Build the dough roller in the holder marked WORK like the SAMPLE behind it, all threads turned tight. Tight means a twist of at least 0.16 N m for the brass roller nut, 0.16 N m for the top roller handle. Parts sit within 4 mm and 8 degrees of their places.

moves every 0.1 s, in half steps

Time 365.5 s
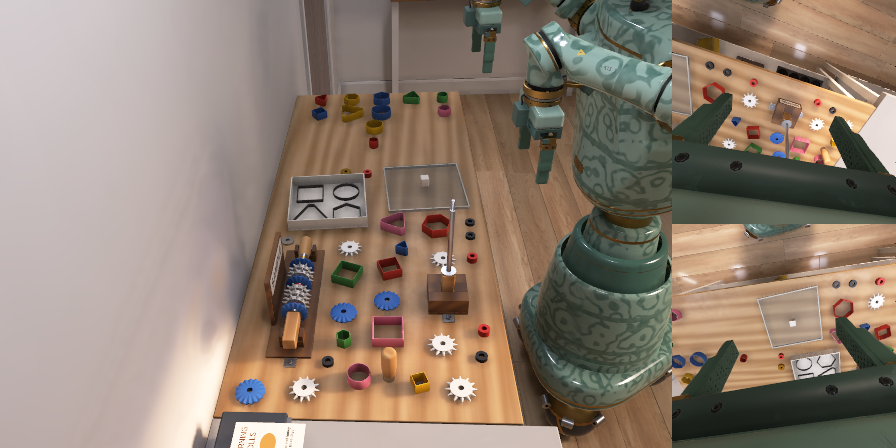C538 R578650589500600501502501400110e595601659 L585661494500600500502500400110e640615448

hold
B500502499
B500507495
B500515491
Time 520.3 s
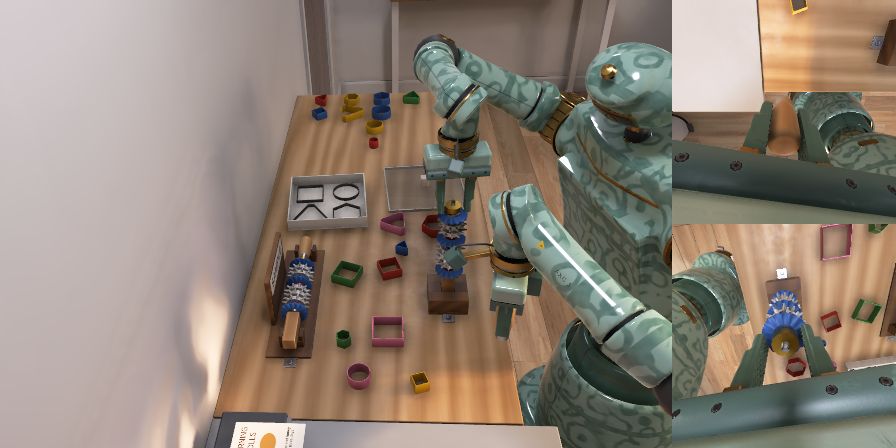C538 R548676482500600500401500486038e547631554 L558688419500600500529500596027e599654364

R502498500500386500500
R502500500500386500500
R500500500500388502500
R502498500500388502500
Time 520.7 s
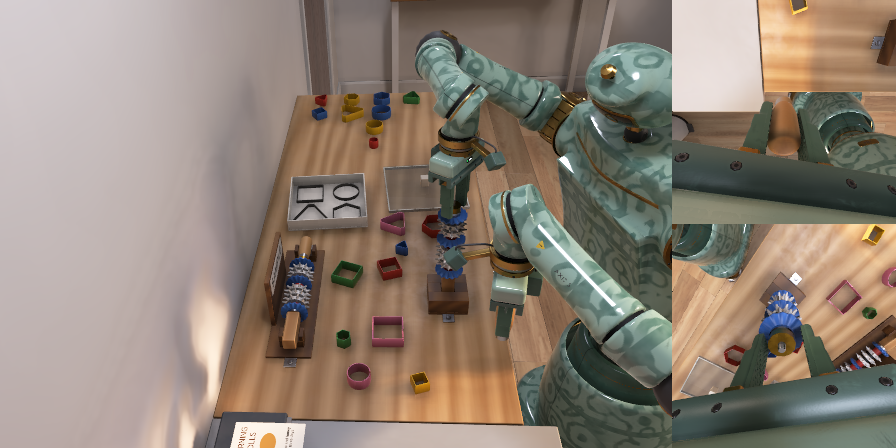C538 R548676482500600500444500417038e548629554 L558688419500600500529500596027e599654364

R502498500502388502500
R502500500502388500500
R502498500500386500500
R500498500500386500500
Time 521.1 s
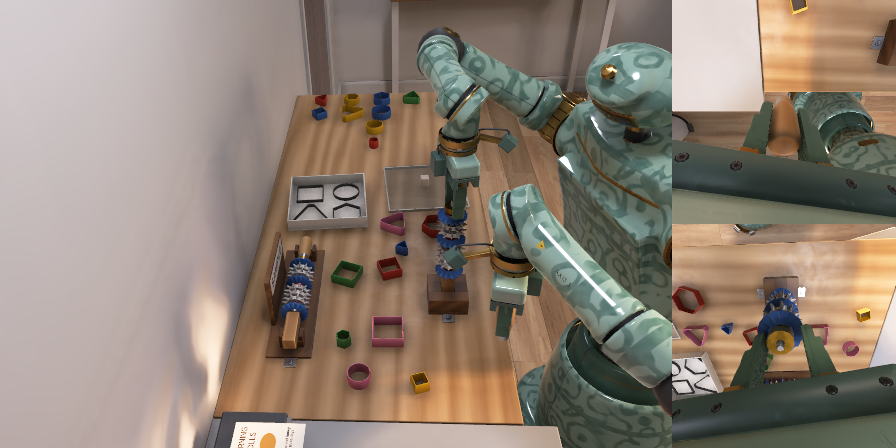C538 R548676482500600500523500403038e549627554 L558688419500600500529500596027e599654364

R500498502500394502500
R502500500500434502500
R502500500500476500500
hold
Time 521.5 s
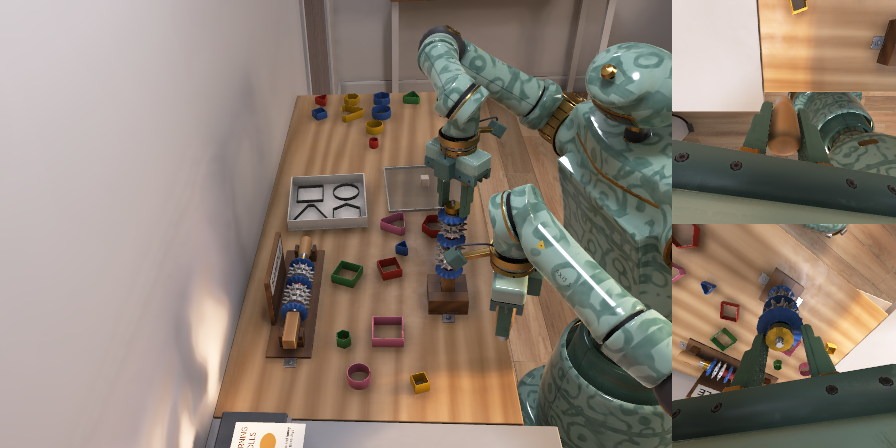C538 R548676482500600500567500426038e550627555 L558688419500600500529500596027e599654364

hold
R502498500500544500485
R502498500500588500500
R502500500500606500500
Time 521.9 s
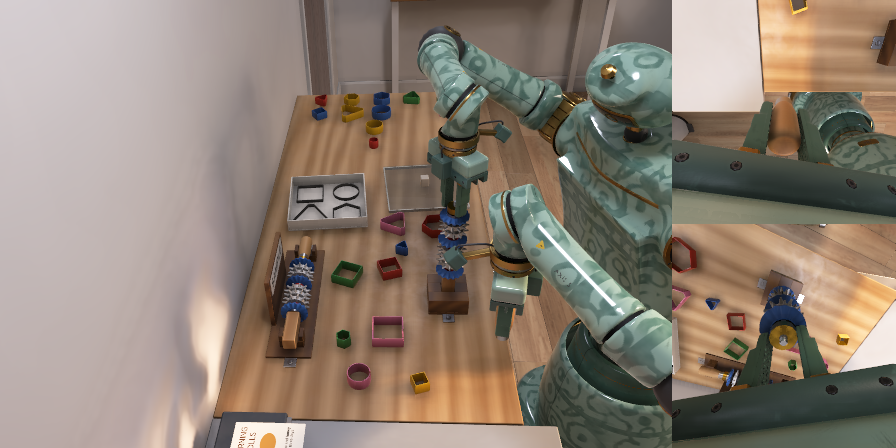C538 R548675482500600500542500409029e549627554 L558688419500600500529500596027e599654364

R502500500500608498500
R502500500498608498492
R500500500498606500500e491516502
R500500500500606500500
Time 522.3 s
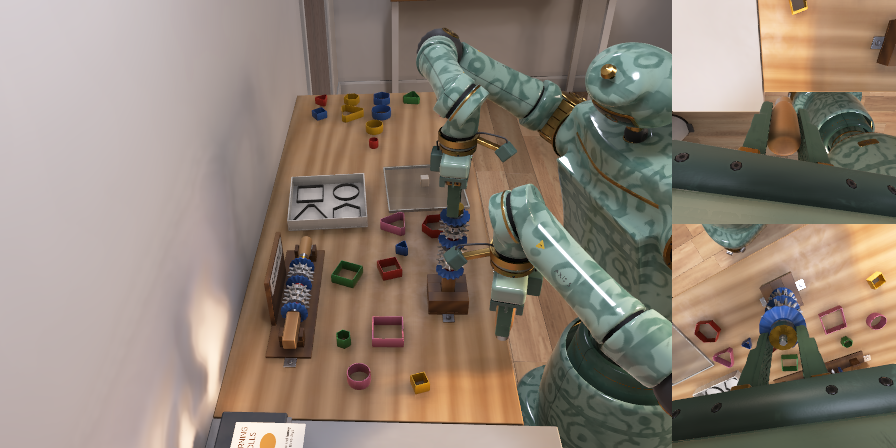C538 R548676482500600500465500406029e549629554 L558688419500600500529500596027e599654364

R500500498500608500504
R502500498498608500500
R502500500498608500500
R502500500498606500500
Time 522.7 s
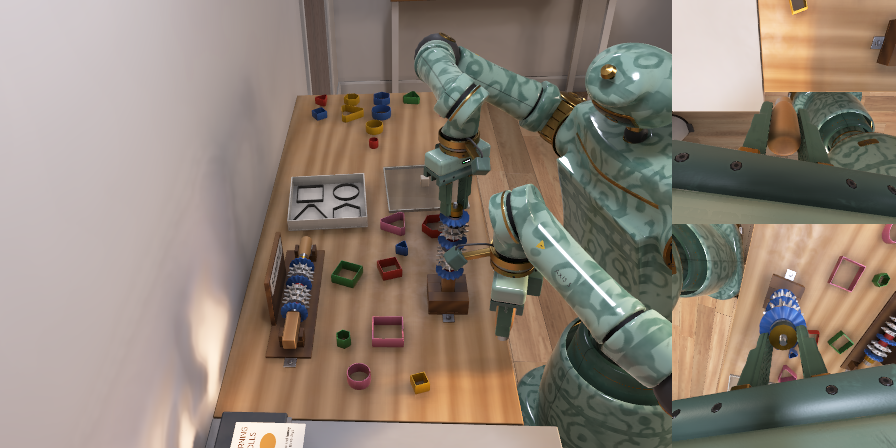C538 R548676482500600500409500459029e547630554 L558688419500600500529500596027e599654364

R502500500500606498500
R502500500500606498500
R502500500500608500504
R502500500500608498500
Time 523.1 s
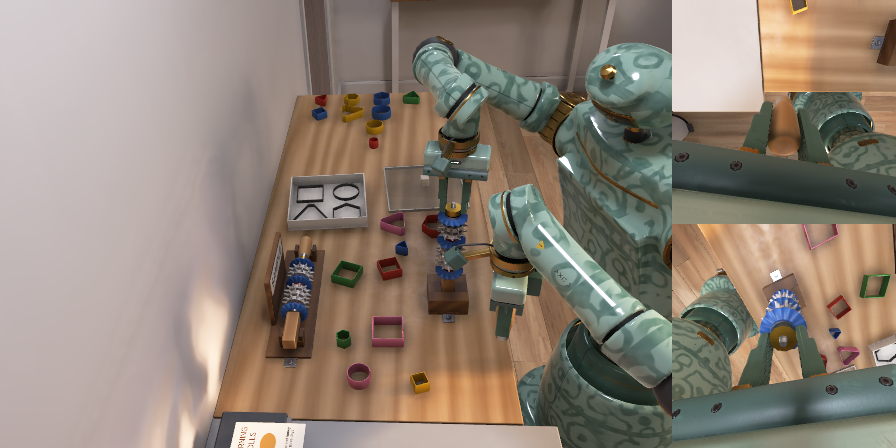C538 R548676482499600500406499535028e547632554 L558688419500600500529500596027e599654364

R502500500498608498500
R502500500498608498500
R502500500498608498500
R502500500498606498500e488524497
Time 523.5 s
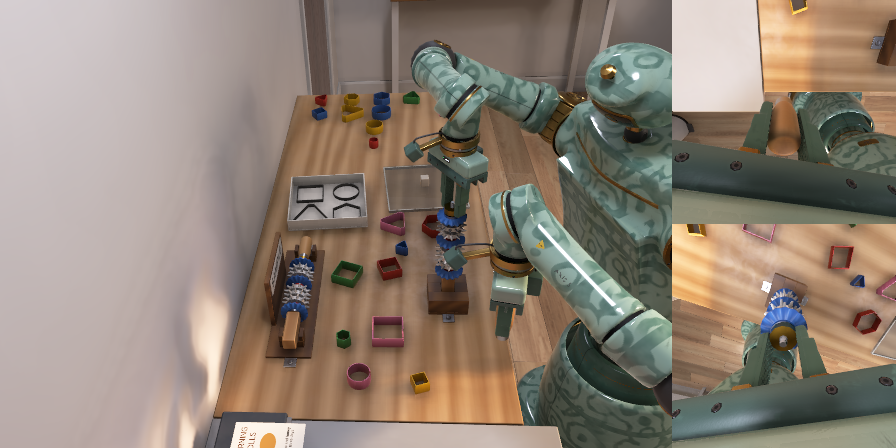C538 R548676482499600501460499591027e546634553 L558688419500600500529500596027e599654364

R502500498498606498500
R502500498498608498500
R502500498498608500500
R502500500498606500500
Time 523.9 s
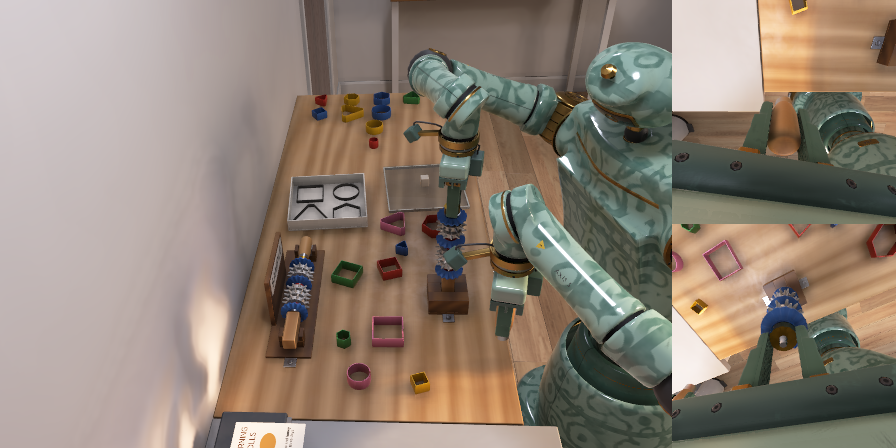C538 R548676482499600501537499593027e544638552 L558688419500600500529500596027e599654364

R502500500496606499500
R502500500498608500500
R500500500498608498500
R500500498498608498500
